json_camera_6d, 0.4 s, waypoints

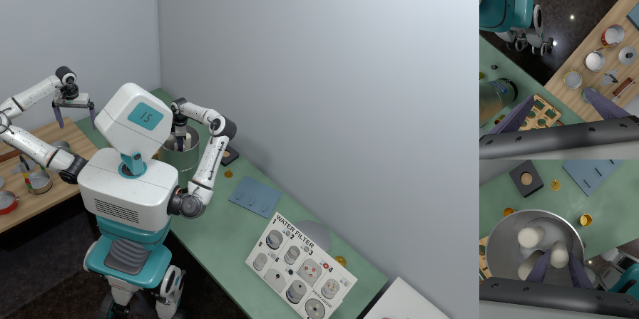R -285 -53 1827, -11 69 71, 17 72 -67, 44. L -708 -149 1676, -11 69 72, -99 -4 -12, 128. Base. Camera 1586, 11 -69 -72
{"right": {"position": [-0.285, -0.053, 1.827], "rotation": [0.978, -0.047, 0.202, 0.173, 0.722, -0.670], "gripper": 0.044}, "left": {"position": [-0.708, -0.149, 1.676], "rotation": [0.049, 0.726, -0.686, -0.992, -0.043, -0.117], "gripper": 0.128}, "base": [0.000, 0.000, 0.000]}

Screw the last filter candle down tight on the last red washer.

{"right": {"position": [-0.285, -0.052, 1.828], "rotation": [0.954, 0.276, -0.118, -0.280, 0.673, -0.685], "gripper": 0.056}, "left": {"position": [-0.708, -0.149, 1.676], "rotation": [0.050, 0.726, -0.686, -0.992, -0.043, -0.117], "gripper": 0.128}, "base": [0.000, 0.000, 0.000]}
